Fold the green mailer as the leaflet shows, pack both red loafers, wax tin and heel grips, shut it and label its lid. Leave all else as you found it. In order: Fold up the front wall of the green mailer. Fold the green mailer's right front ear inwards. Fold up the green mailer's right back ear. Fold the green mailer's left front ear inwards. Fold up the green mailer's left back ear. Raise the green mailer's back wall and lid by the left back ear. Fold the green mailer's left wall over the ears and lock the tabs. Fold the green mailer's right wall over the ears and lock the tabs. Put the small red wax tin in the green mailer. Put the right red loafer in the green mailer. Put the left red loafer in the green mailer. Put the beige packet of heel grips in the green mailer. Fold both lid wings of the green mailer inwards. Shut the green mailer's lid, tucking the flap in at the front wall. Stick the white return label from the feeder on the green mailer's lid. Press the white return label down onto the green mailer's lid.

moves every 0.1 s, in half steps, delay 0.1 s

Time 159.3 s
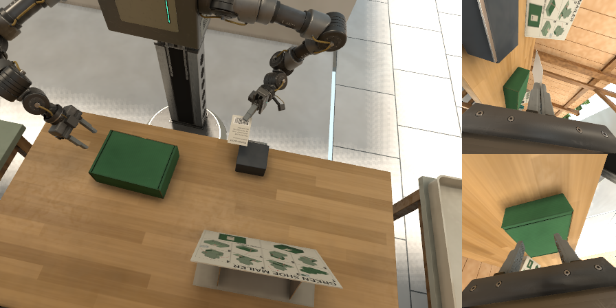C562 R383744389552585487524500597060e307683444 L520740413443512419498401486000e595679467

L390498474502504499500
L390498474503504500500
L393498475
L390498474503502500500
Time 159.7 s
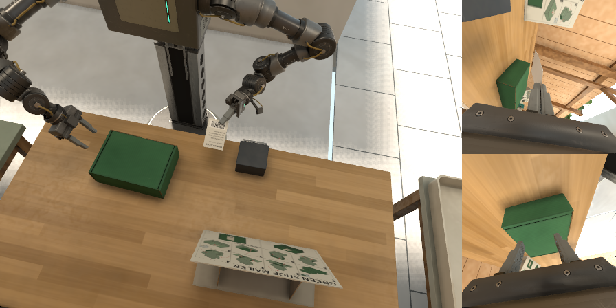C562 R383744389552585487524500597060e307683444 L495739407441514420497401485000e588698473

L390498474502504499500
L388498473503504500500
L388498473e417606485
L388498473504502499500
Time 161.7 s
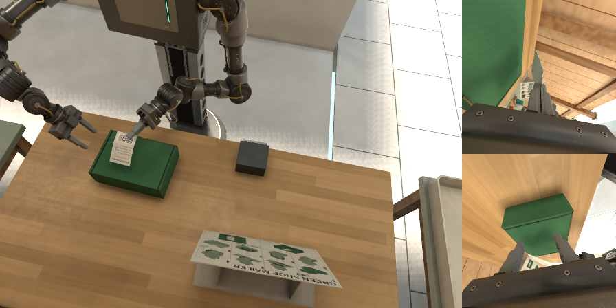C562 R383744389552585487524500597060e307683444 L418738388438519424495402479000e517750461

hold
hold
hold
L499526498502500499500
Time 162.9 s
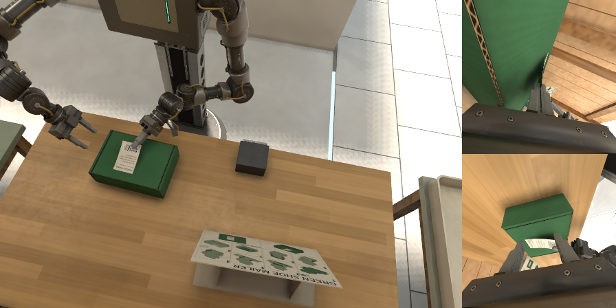C562 R383744389552585487524500597060e307683444 L418757389439535429491408463002e520750460

R503500500e500492497 L500498500
R516504497 L500492503502500499500
R537510491 L504492507
R571522483 L519492518
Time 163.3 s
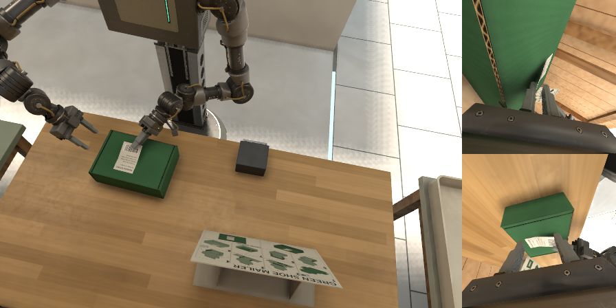C562 R385745389552585487524500597060e307682443 L418756389439537430490409460013e520749460

R596530477 L539488529
R608534474 L565474528500500500503
R606536476 L588462519500500500516
R584544480 L599456504
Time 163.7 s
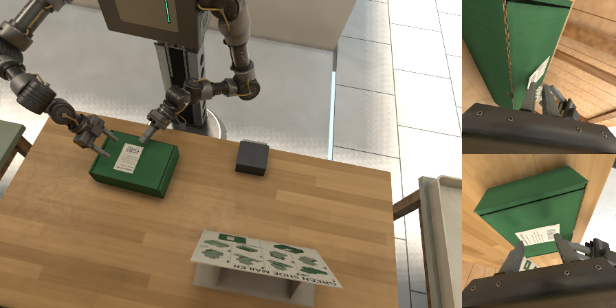C562 R407752383552585488524500597060e324689431 L431751395440537430490409460015e531747464

R555554487 L603456490498500501534
R523550496 L598458478e624430447
R504534499 L597460468500500500527e625410436
R497516500498500501500 L597460465e620394440
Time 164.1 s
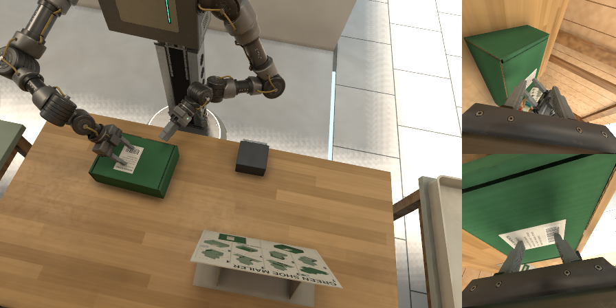C562 R414761382552585487524500597059e331695429 L449744392439537430491409461056e550738459

R497508500501500502493 L591464468
R497494500501500502500 L558478478
R497478500503500500460 L520492490
R497476500502500499466
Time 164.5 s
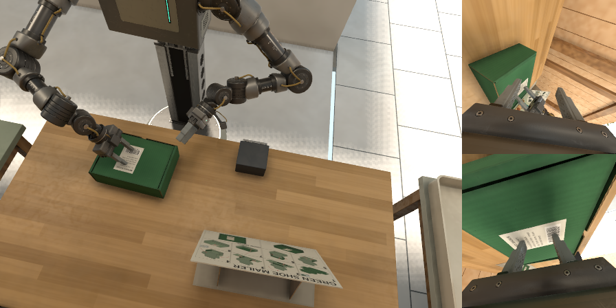C562 R414759381551585487524500597038e331694429 L465738386439537430491409460070e571717449

R497486503500500500462
R500500503
R502508499
R502520499
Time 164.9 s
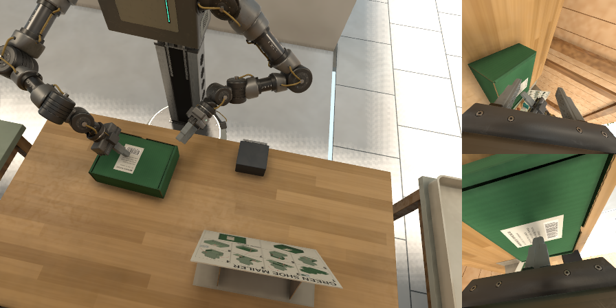C562 R414758382551585487524500597000e331693428 L465737387439537430490409460070e571718449

R500526500
R498520501
R498504501
R494482502
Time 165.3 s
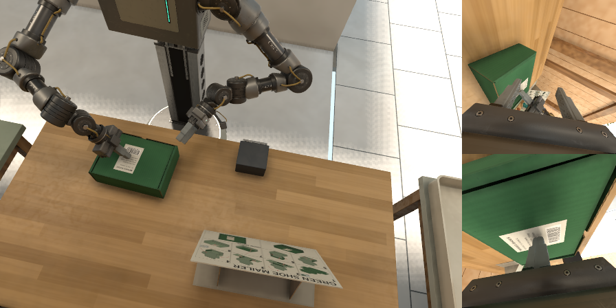C562 R414761381552585487524501597000e332695429 L465737387439537430490409460070e571718449

R487454503501500502523e480468496
R466428506500500500500e462452502
R442420516500500500540e444448515
R425418521500500500531
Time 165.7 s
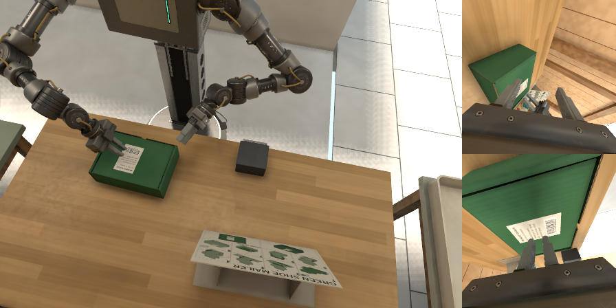C562 R409751383551585487524500597023e328690429 L465738386439537430491409460070e571718449

R421420519502500499539
R419418517
R425424518
R452452512
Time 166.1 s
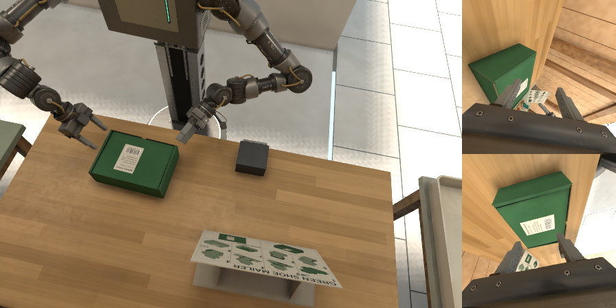C562 R391732387552585487524500597070e311677437 L465738386439537430490409460070e571718449

R481482506 L500500500
hold
R502500499
hold
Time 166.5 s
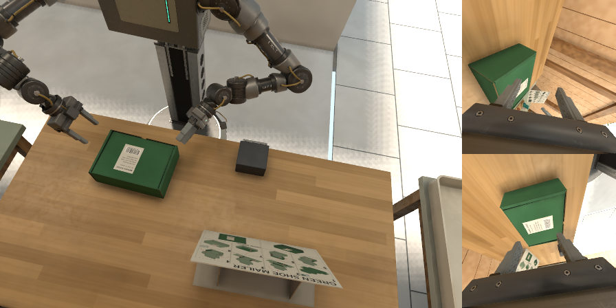C562 R389730388552585487524500597070e309675438 L465738386439537430490409460070e571718449

hold
hold
R498498501 L498498501
hold
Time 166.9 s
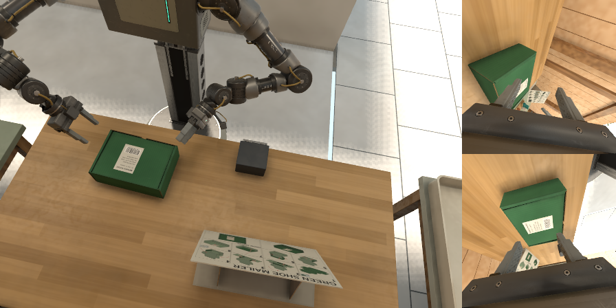C562 R389730388552585487524500597070e309675438 L464738387439537430490409460070e571718449

R500500500
hold
hold
hold
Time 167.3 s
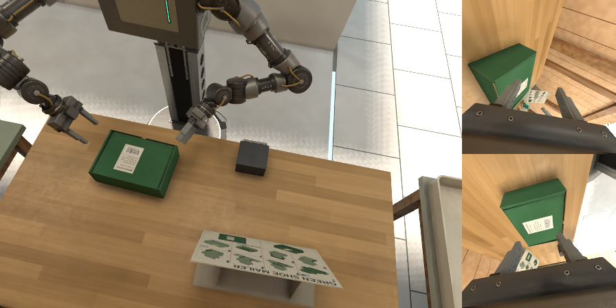C562 R389730388552585487524500597070e309675438 L464737387439537430490409460070e571718449

hold
hold
hold
hold
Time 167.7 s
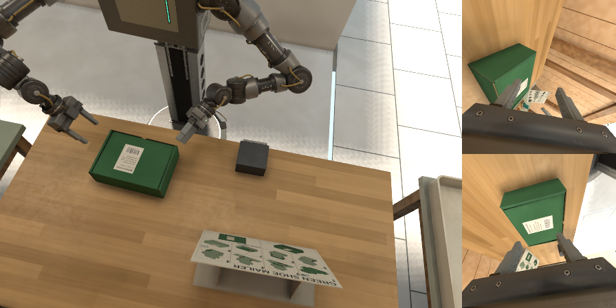C562 R389730388552585487524500597070e309675438 L464737387439537430490409460070e571718449

done
